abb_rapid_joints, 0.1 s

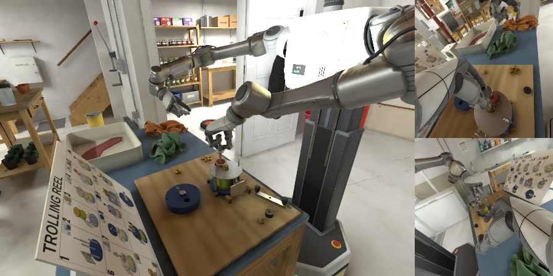R joints 54 66 -60 78 147 -81 -30, 537 -292 212, -71 41 -57, 50 87 0, 21, tips 15 24 122, 17 77 124, 7 47 80, -11 43 71. L joints 73 50 -96 121 38 -40 68, 546 11 158, -11 -10 -99, -71 71 1, 3, tips 18 -37 122, 19 -64 123, 7 -48 68, -11 -47 60. Torso joints 804. Base. Camera 852 558 498, -39 -82 -43, -89 44 -4
T_ROB_R: MoveAbsJ [54.1,65.8,-60.3,78.5,147.0,-80.7,-30.0], vmax, fine, tool0;
T_ROB_R: g_MoveTo 21.4;
T_ROB_R: Set_thumb [15.4,24.5,122.0];
T_ROB_R: Set_index [16.9,77.1,123.8];
T_ROB_R: Set_middle [6.7,47.1,79.9];
T_ROB_R: Set_ring [-10.9,43.3,71.3];
T_ROB_L: MoveAbsJ [73.4,49.7,-96.0,121.1,37.6,-39.7,68.3], vmax, fine, tool0;
T_ROB_L: g_MoveTo 2.7;
T_ROB_L: Set_thumb [17.5,-37.1,121.6];
T_ROB_L: Set_index [18.9,-63.7,123.4];
T_ROB_L: Set_middle [6.9,-48.4,67.8];
T_ROB_L: Set_ring [-10.8,-47.1,60.3];
Set_torso [803.7];
Set_base [0.0,0.0,0.0];

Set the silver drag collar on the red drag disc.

T_ROB_R: Set_thumb [15.9,24.3,122.1];
T_ROB_R: Set_index [17.0,77.4,123.8];
T_ROB_R: Set_middle [6.7,47.1,80.0];
T_ROB_R: Set_ring [-10.9,43.9,71.2];
T_ROB_L: MoveAbsJ [71.8,49.0,-96.0,120.1,36.1,-39.5,68.2], vmax, fine, tool0;
T_ROB_L: g_MoveTo 0.0;
T_ROB_L: Set_thumb [17.5,-48.1,117.6];
T_ROB_L: Set_index [20.7,-53.2,118.7];
T_ROB_L: Set_middle [6.9,-48.2,67.7];
T_ROB_L: Set_ring [-10.8,-47.2,60.3];
